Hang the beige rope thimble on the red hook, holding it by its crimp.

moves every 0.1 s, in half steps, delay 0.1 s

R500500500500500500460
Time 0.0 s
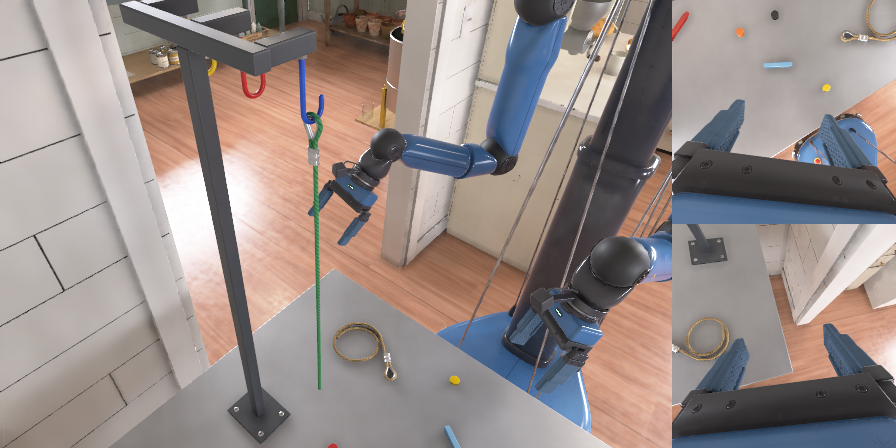C540 R496673450444578472434478572094e601649494 L585674363464592485493513599094e669647413

R508504490501496498460
R521512474504488495460
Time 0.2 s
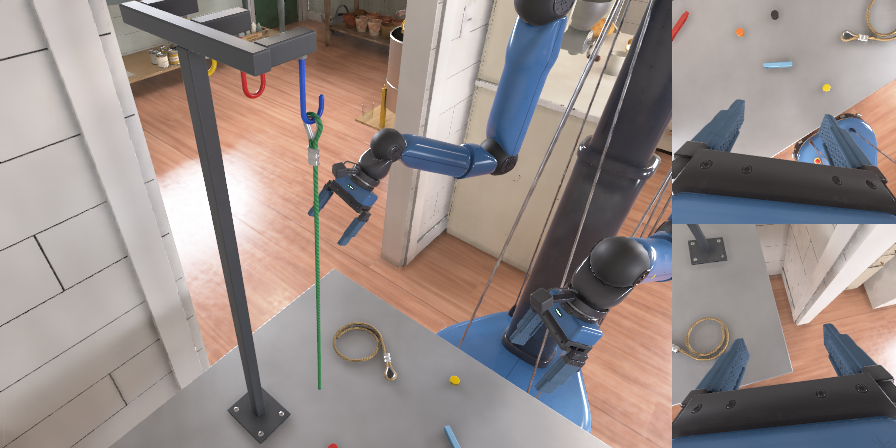C540 R496673450444578472434478572094e601649494 L585674363464592485493513599094e669647413

R534520458506480491500
R547526443507474488460
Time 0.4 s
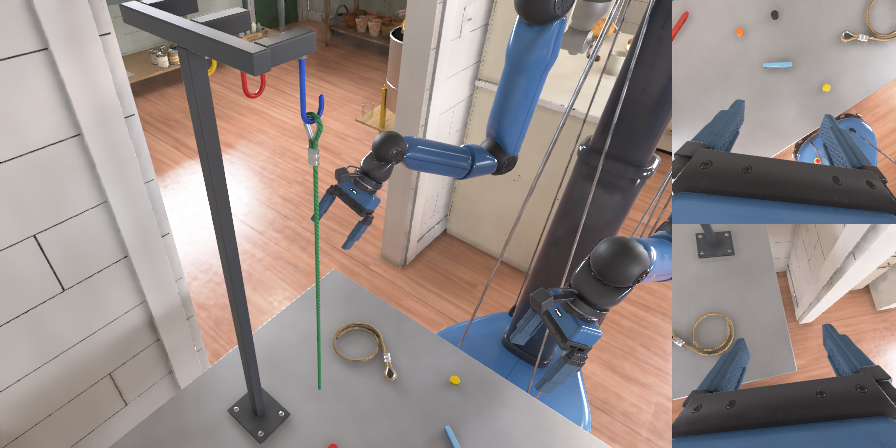C540 R499675446447580471429478567084e601649494 L585674363464592485493513599094e669647413

R553530437505472487460
R554530435505470487465
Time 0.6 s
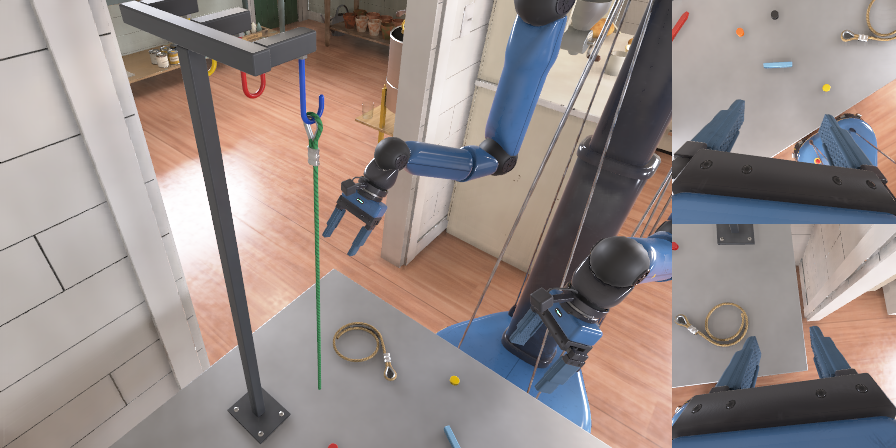C540 R506679438456584467420481557048e601649493 L585674363464592485493513599094e669647413

R555532434505468487500
R557532434505468487500
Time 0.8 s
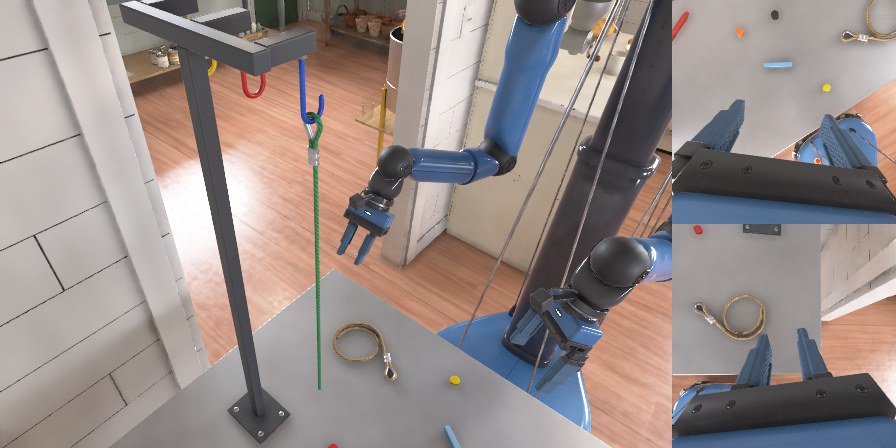C540 R512682430465586464413484546028e599649492 L585674363464592485492513599094e669647413

R556530436503468488500
R554528435501468487500
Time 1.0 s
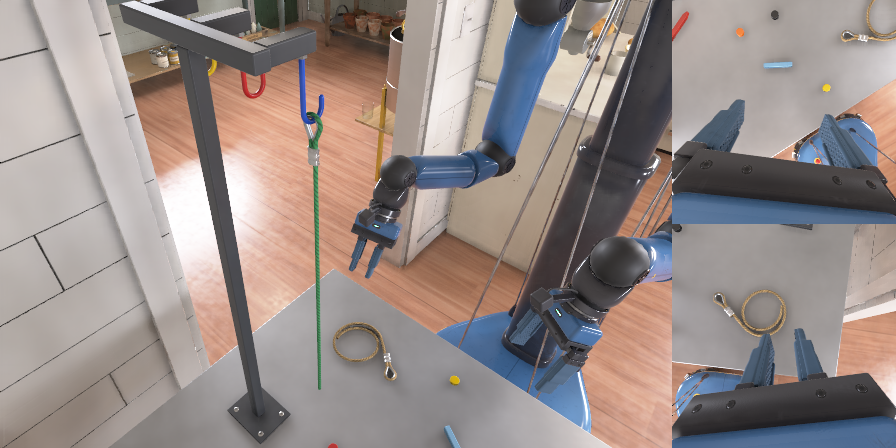C540 R517685425471588462409486538028e599649492 L585674363464592485493513599094e669647413

R551532437500468489500
R548538440498468488500
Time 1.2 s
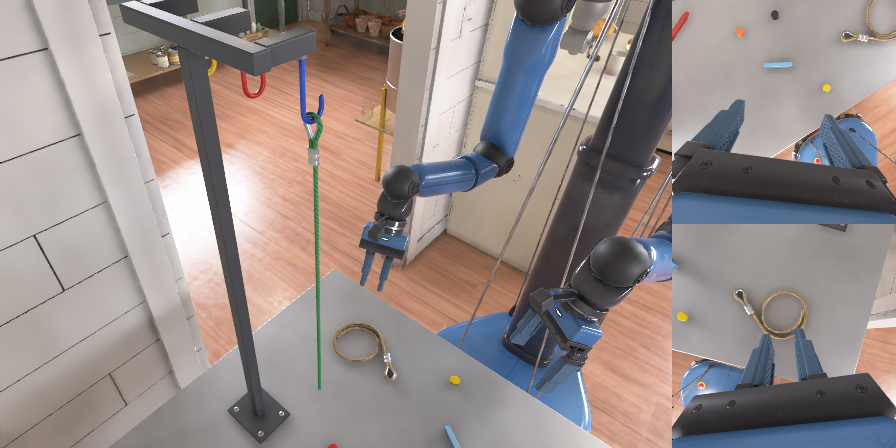C540 R523688418480589460404490527028e597649490 L585674363464592485493513599094e669647413

R538544444498468488500
R528552453497468490500
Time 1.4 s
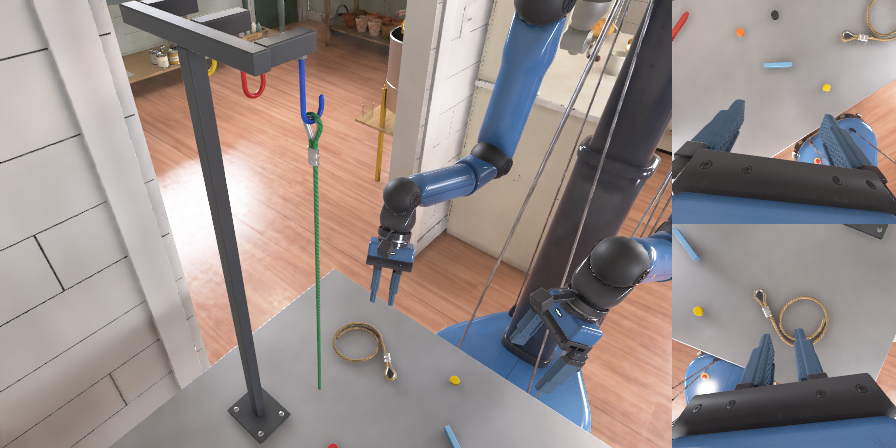C540 R528693411488590457401494515028e596648488 L585674363464592485492513599094e669647413

R517548464497474492500
R507538477496482494500
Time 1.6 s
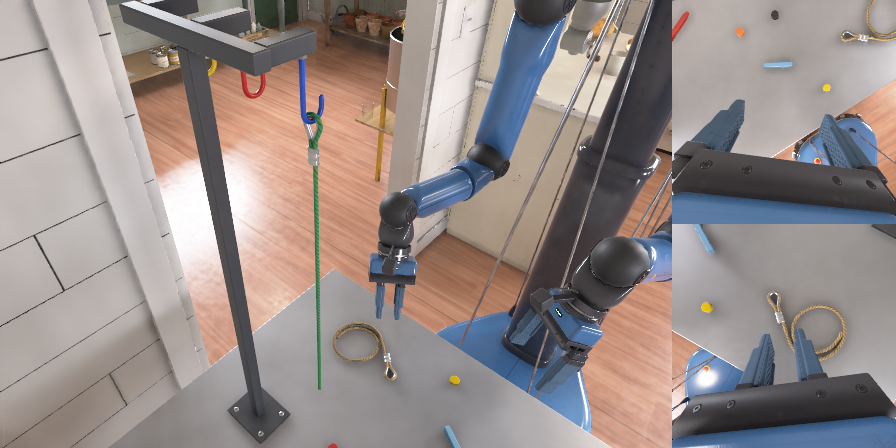C540 R530699406497590456400498503028e593648486 L585674363464592485492513599094e669647413

R503522488497490497500
hold
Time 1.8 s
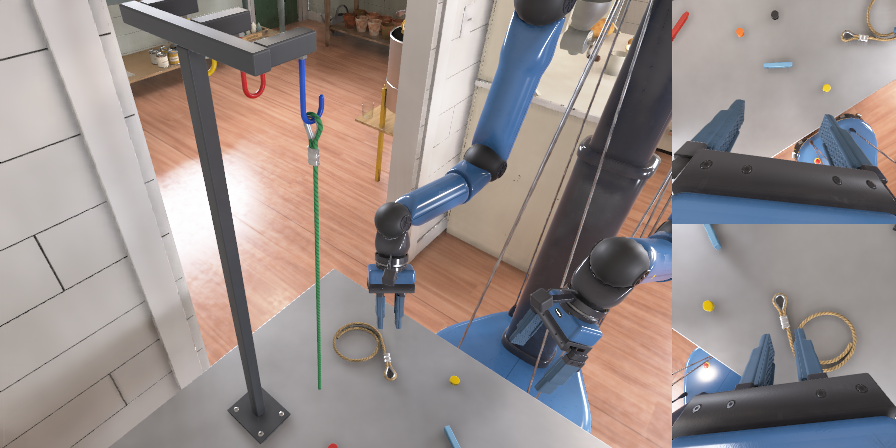C540 R531703404501589454400500497028e590647483 L585674363464592485493513599094e669647413

R502500501
hold
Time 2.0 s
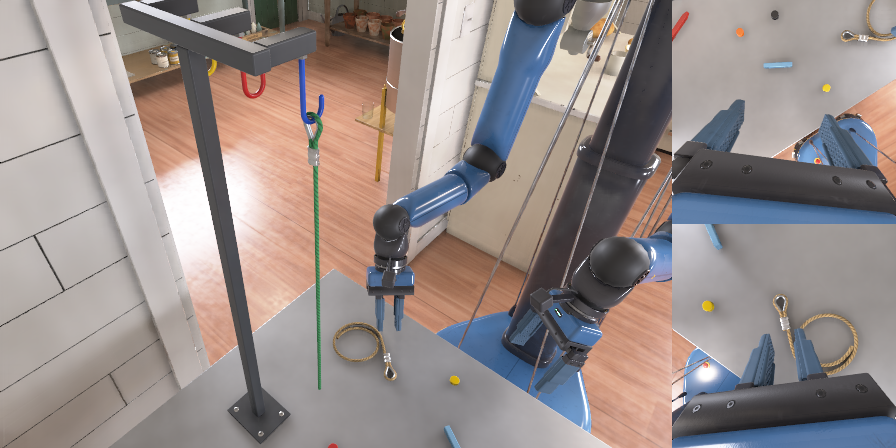C540 R531703404501589454400500497028e590647483 L585674363464592485493513599094e669647413

R500500500
R499512493501498498500
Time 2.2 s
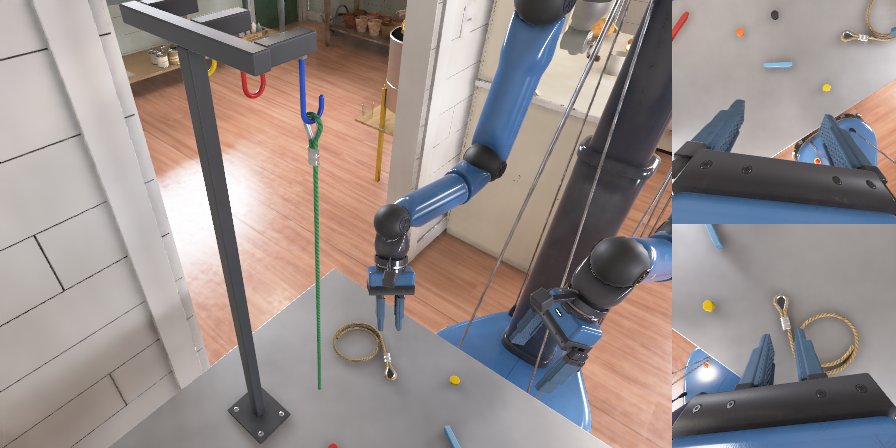C540 R531703404501589454400500497028e590647483 L585674363463592485493513599094e669647413

R499530480503496499500
R501542470502494501500
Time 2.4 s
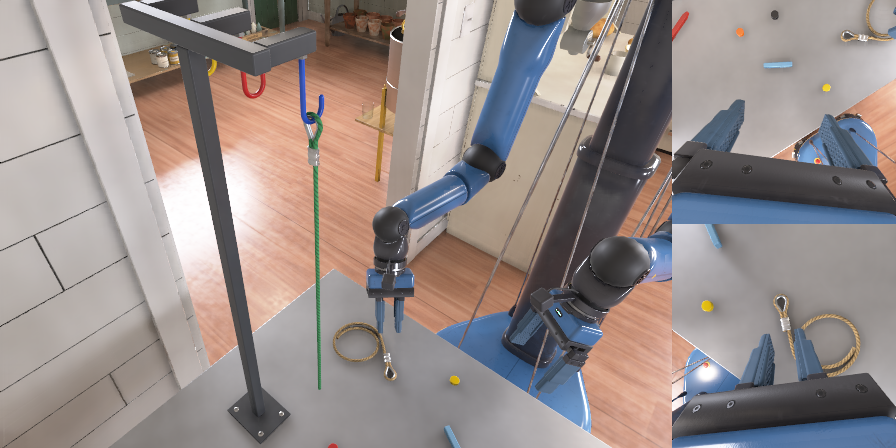C540 R531705402502589455400500496028e590647483 L585674363463592485493513599094e669647413

R501550466500494500500
R502546473500496500500
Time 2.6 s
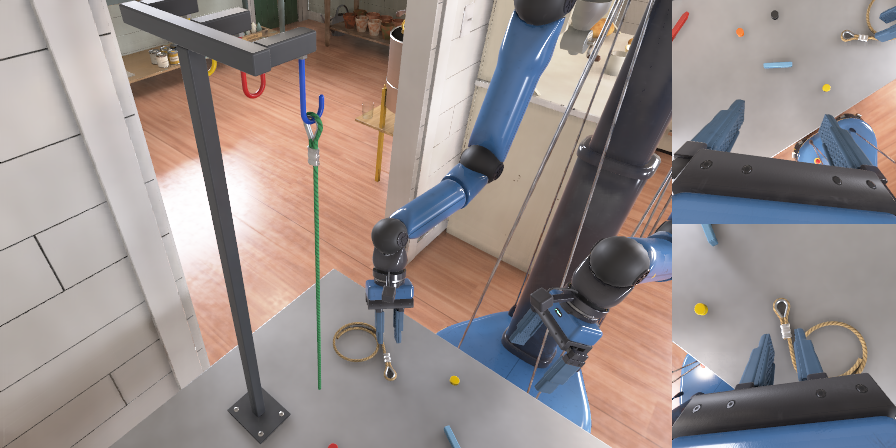C540 R531710399503589455400500493028e587646480 L585674363464592485493513599094e669647413

R503534482
R502528490
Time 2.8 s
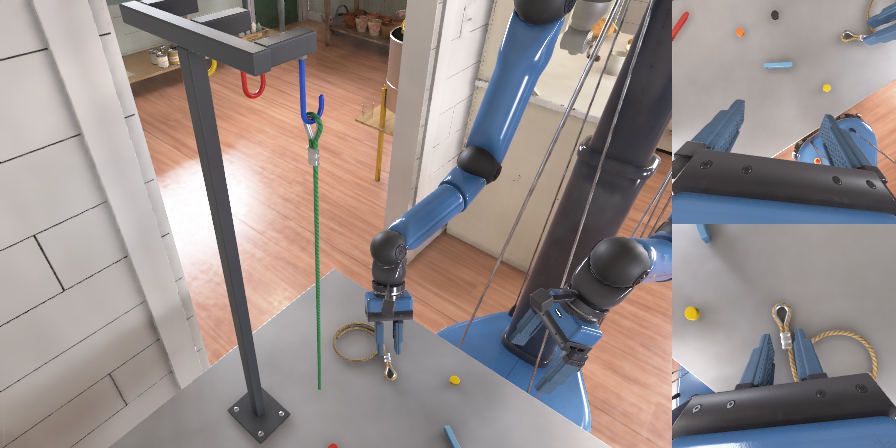C540 R531716396504589456400500492028e585645476 L585674363464592485493513599094e669647413

R500526494
R501518496
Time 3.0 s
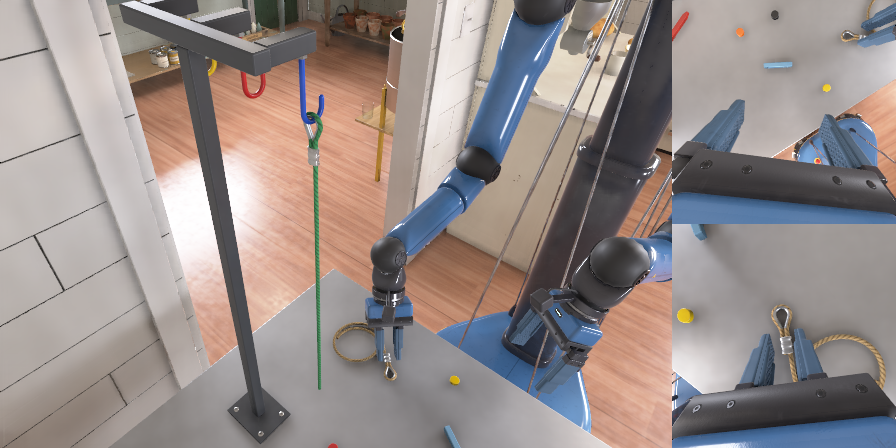C540 R531719395504589456400500492028e584645475 L585674363464592485493513599094e669647413

hold
R500500500
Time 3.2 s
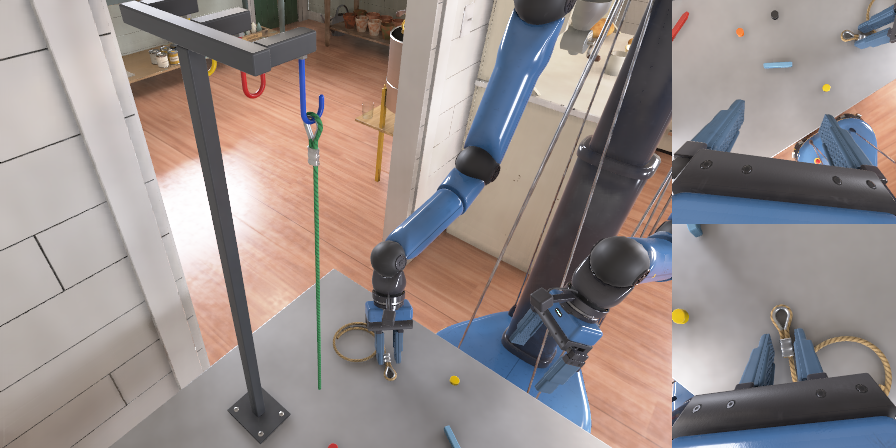C540 R531720395504589455400500492028e583645475 L585674363464592485493513599094e669647413

hold
R499498502500498500472
hold
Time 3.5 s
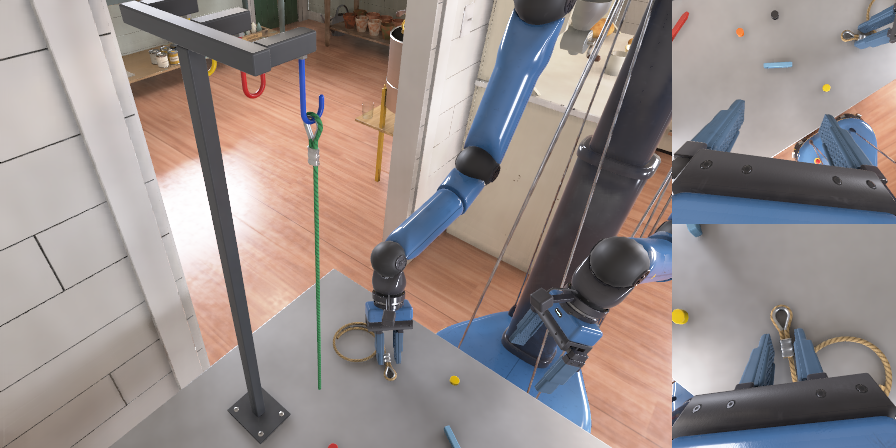C540 R531720395504589455400500492028e583645475 L585674363464592485493513599094e669647413

R500500500500500500500
hold
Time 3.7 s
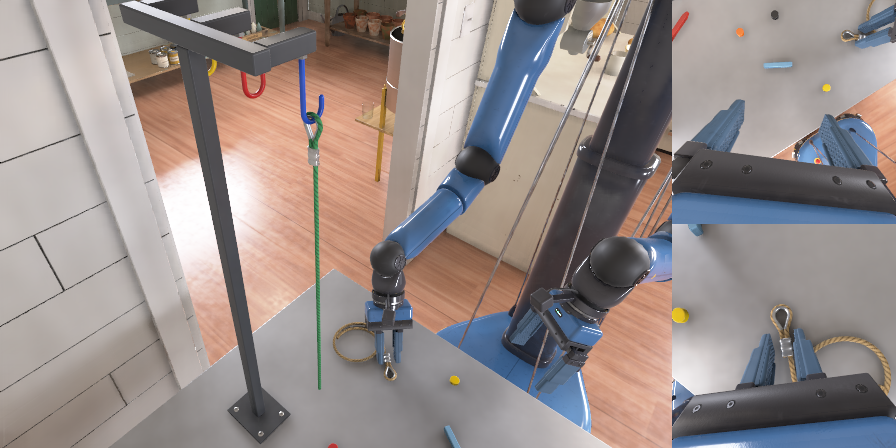C540 R531720395504589455400500491015e583644475 L585674363464592485493513599094e669647413

hold
hold
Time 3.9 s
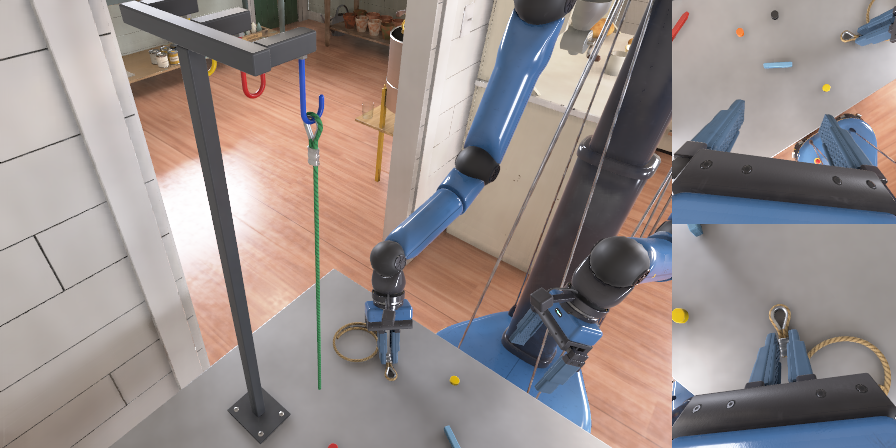C540 R531720395504589455400500492014e583644475 L585674363464592485493513599094e669647413

R500480504
R500456506
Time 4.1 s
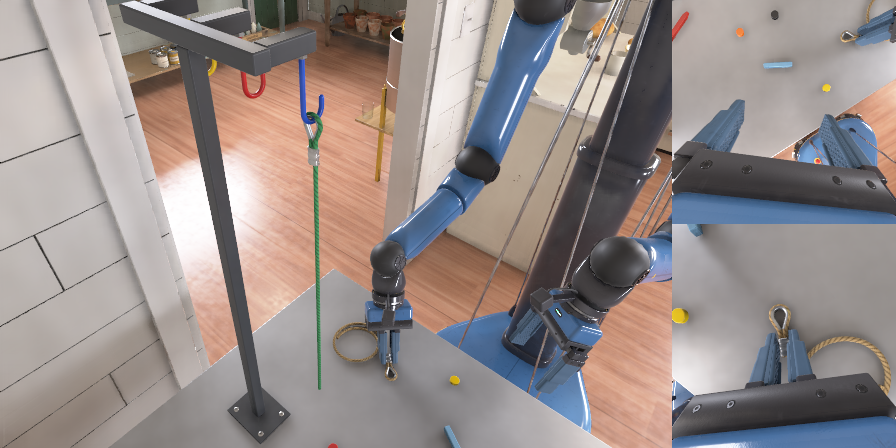C540 R531719395504589456400500492014e583644475 L585674363464592485493513599094e669647413

R495430507496502500500
R493412508491504501500
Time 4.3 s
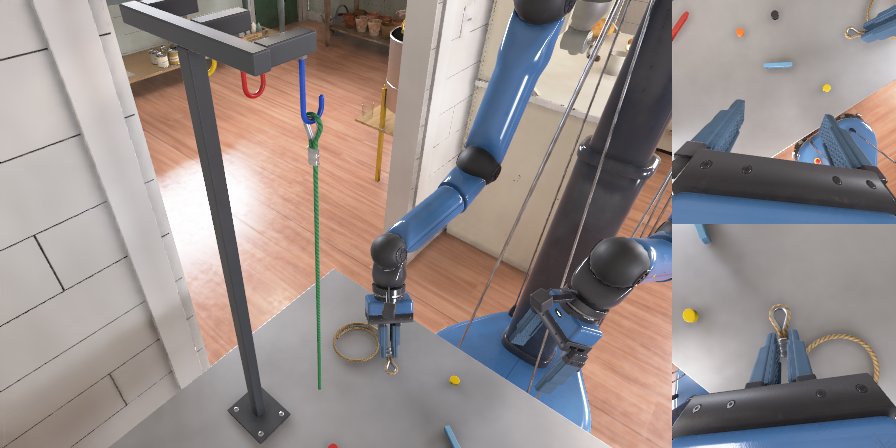C540 R531713395504589455400500492014e585645476 L585674363464592485493513599094e669647413

R487400506488506502500
R482394501488506502500
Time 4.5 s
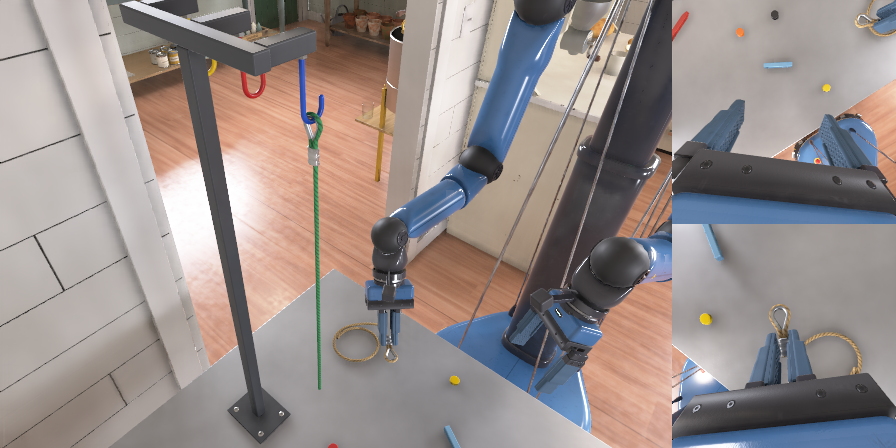C540 R530703396502587452400499494014e587646479 L585674363464592485493513599094e669647413

R479392498489506500500
R478392496489506500500
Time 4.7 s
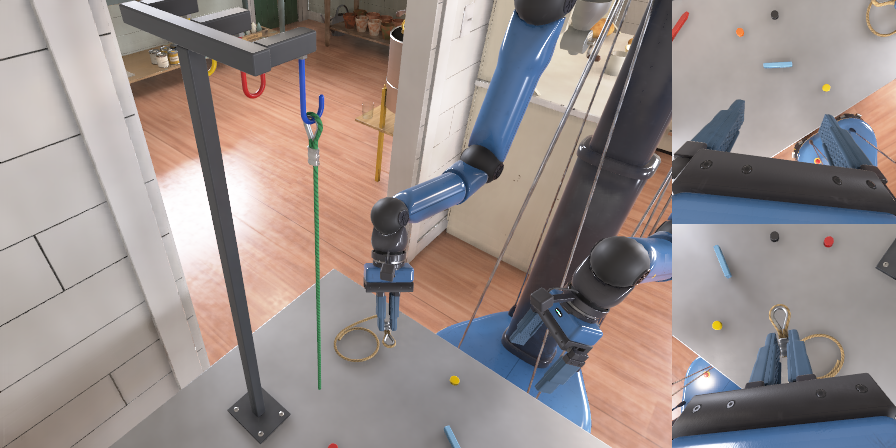C540 R528691397500585448400498496014e587646480 L585674363463592485493513599094e669647413

R478392496489506500500
R478392496489504500500
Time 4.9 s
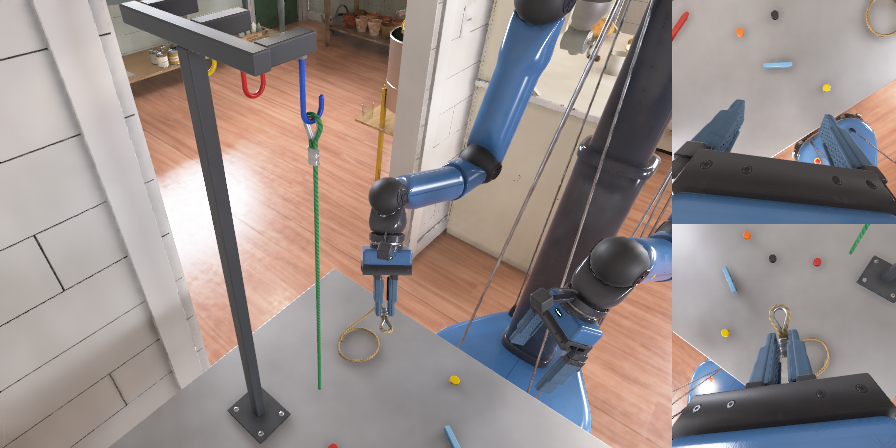C540 R525679396499583444400498499014e586646480 L585674363464592485493513599094e669647413

R478394496488504502500
R477394497488506502500
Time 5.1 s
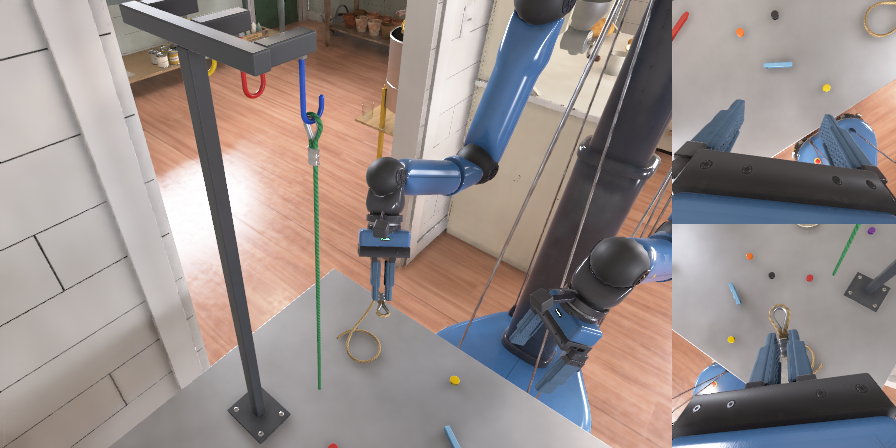C540 R523667396498581441400498501014e584645479 L585674363464592485493513599094e669647413

R475394498489506500500
R472392500489506500500
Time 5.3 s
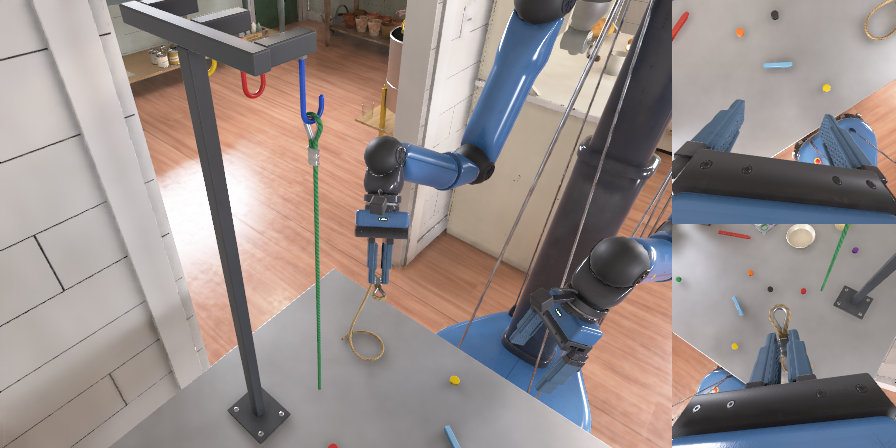C540 R521656396496578438400497503014e581644477 L585674363463592485493513599094e669647413

R468394500488506502500
R468396500488504502500
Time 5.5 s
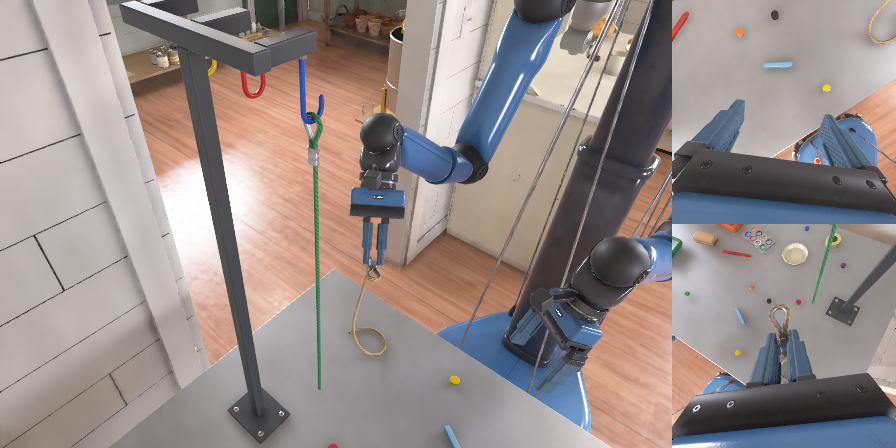C540 R517644396494575435400497506014e577643475 L585674363463592485493513599094e669647413

R465396501489504500500
R462396502489506500500
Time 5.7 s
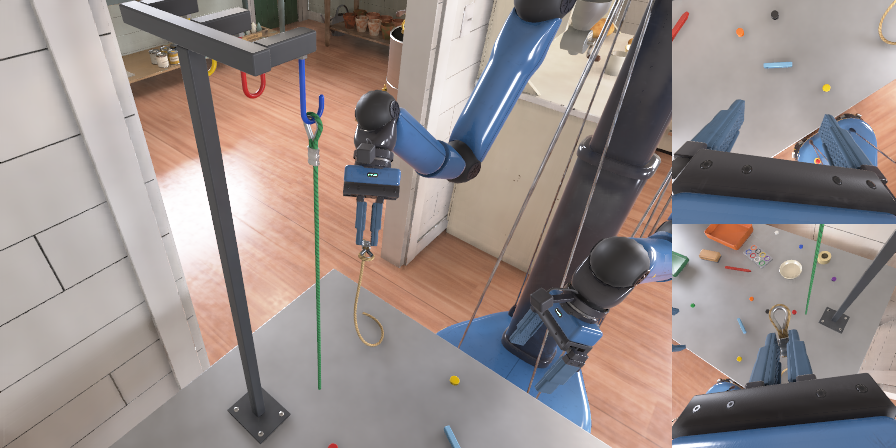C540 R514632396492572431400497508014e571640472 L585674363464592485493513599094e669647413

R458398503489506500500
R456400502488504502500
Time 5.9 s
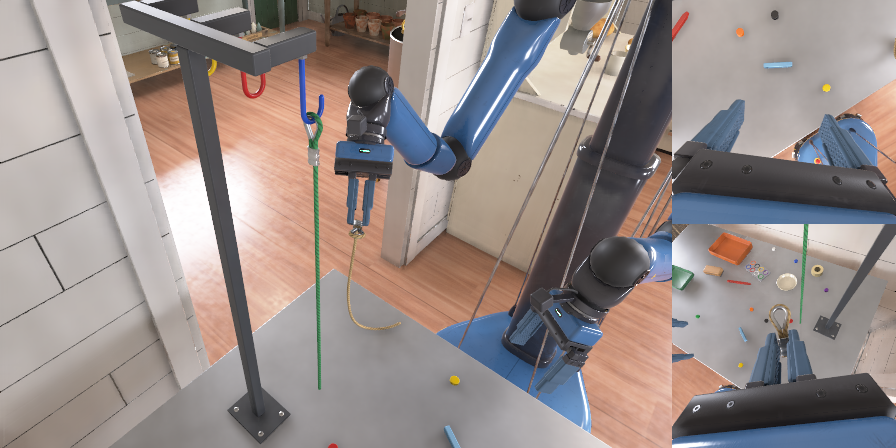C540 R509621396491570429401497510014e565637470 L585674363463592485493513599094e669647413

R454400503488504502500
R453400505487506499500
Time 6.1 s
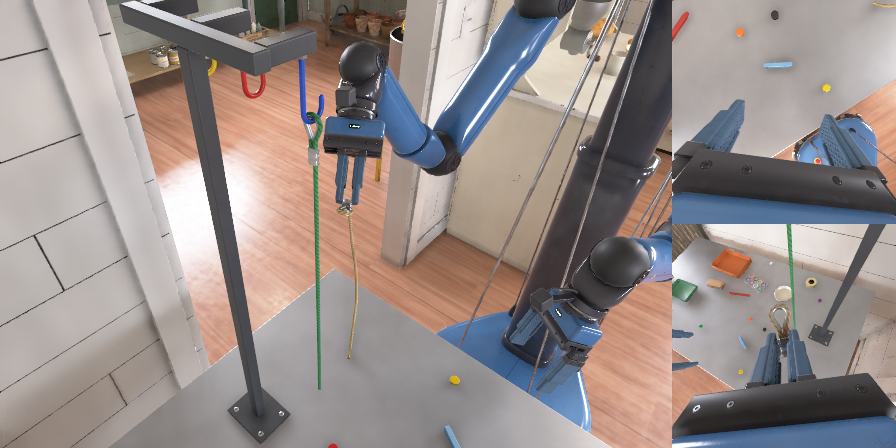C540 R503607396489566425401497512014e554629466 L585674363463592485493513599094e669647413

R450402506487506501500
R450404506488504502500
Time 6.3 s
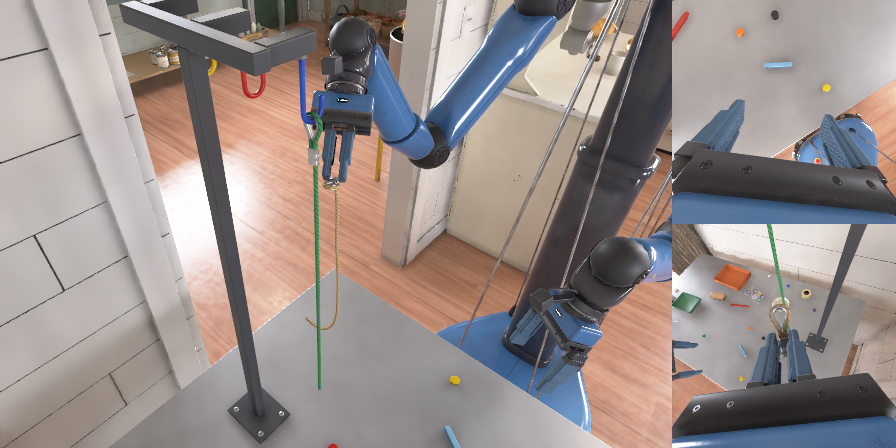C540 R499599397488563423401498514014e551627466 L585674363463592485493513599094e669647413

R448402507488504502500
R448402507489506500500
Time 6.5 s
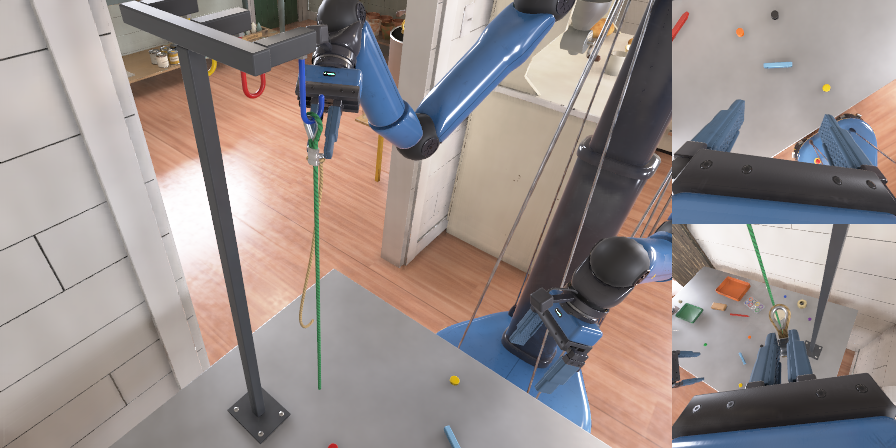C540 R493588398486560421401498515014e544620465 L585674363463592485493513599094e669647413

R448404507487506499500
R448404507487504501500
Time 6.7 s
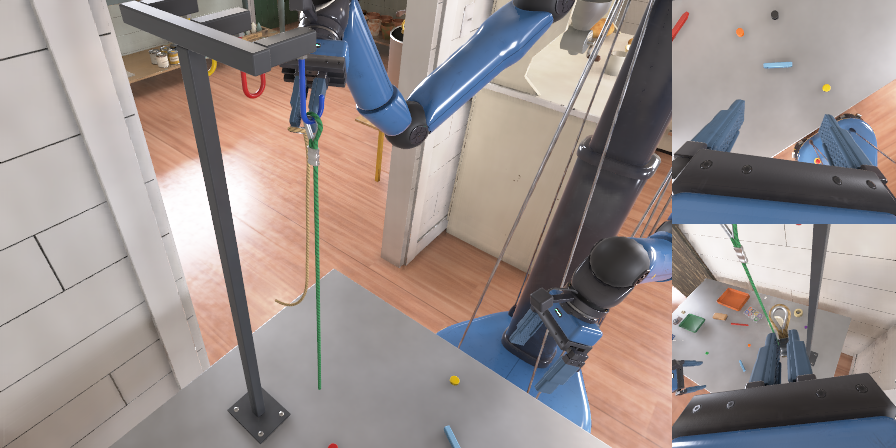C540 R487578398485556419402499518014e538613464 L585674363463592485493513599094e669647413

R450410506488504502500
R457420506491504501500
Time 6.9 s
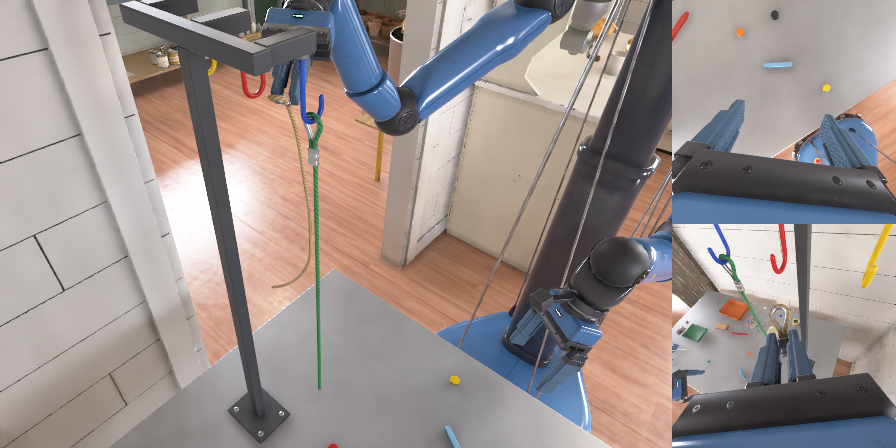C540 R481567399484552416402499519014e532606464 L585674363463592485493513599094e669647413

R468440504493504501500
R480460503
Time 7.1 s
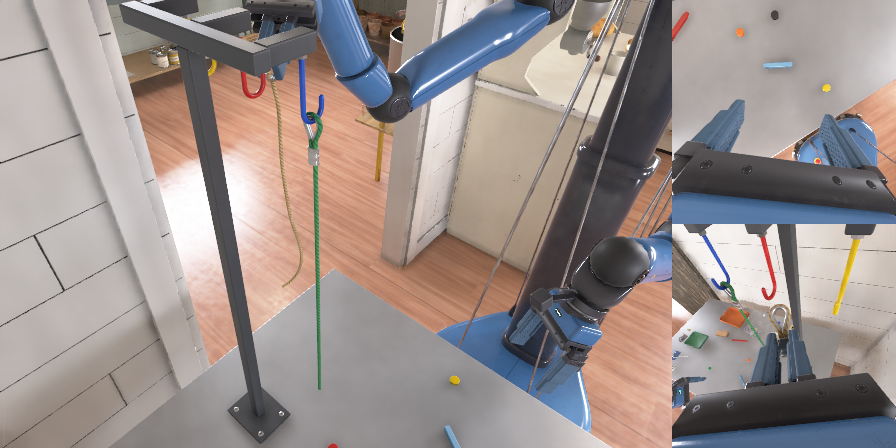C540 R477559400482550415402500520014e528599465 L585674363464592485493513599094e669647413

R491482501496502500500
hold
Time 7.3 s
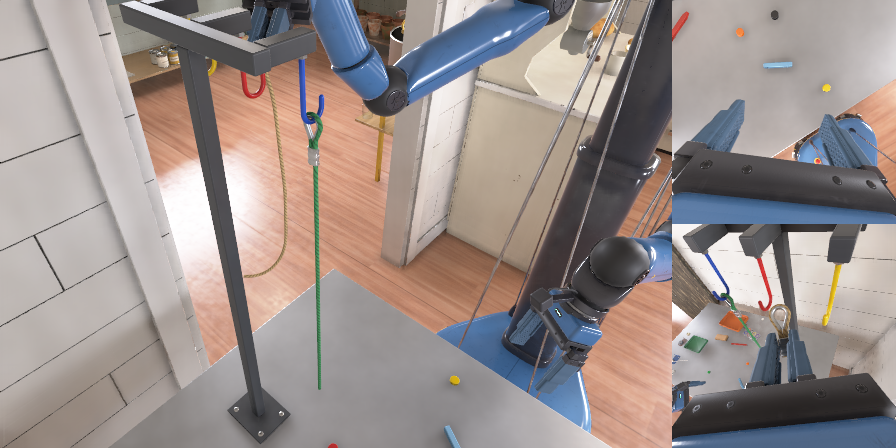C540 R475556400481549415402500521014e526595465 L585674363464592485493513599094e669647413

R502500501500500500500
hold
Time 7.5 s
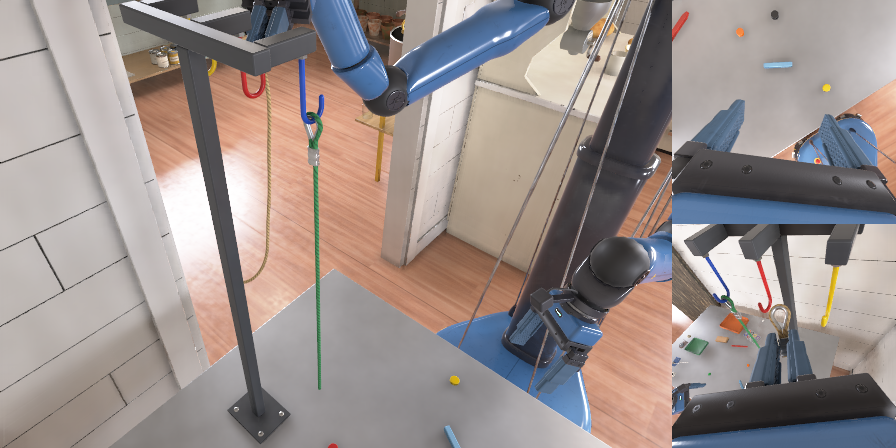C540 R475556400481548414402500521014e526596465 L585674363464592485493513599094e669647413

hold
hold
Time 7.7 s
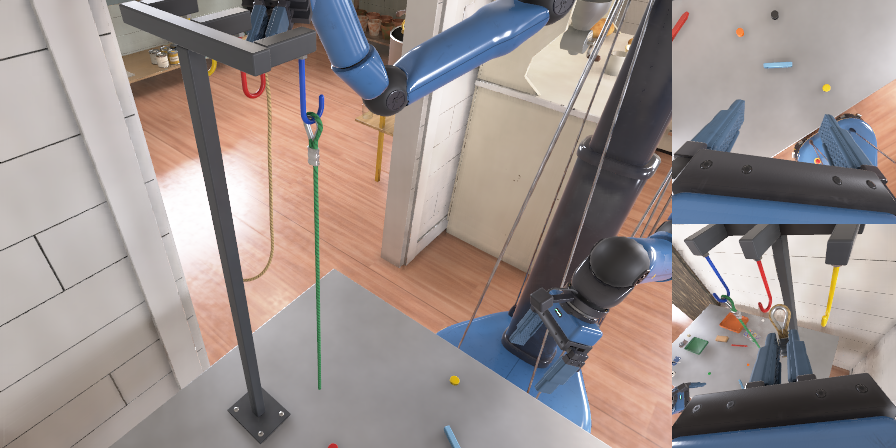C540 R475556400481548414402500521014e526595465 L585674363464592485493513599094e669647413

hold
hold
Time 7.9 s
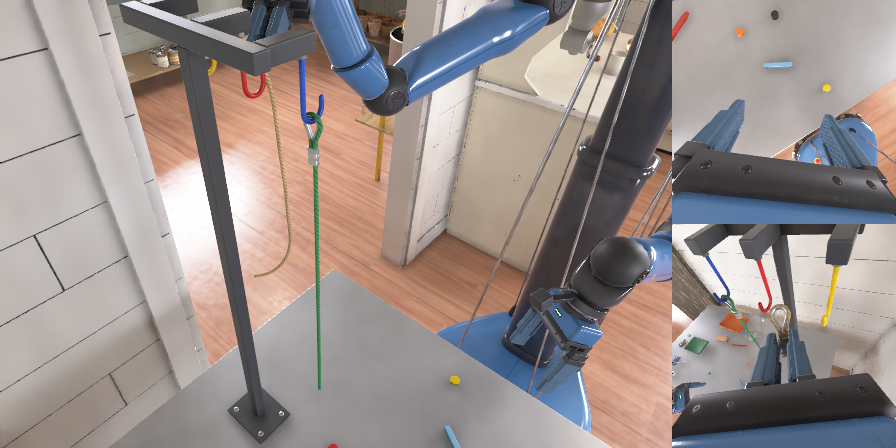C540 R475556400481548414402500521014e526595465 L585674363464592485493513599094e669647413

hold
R500498500
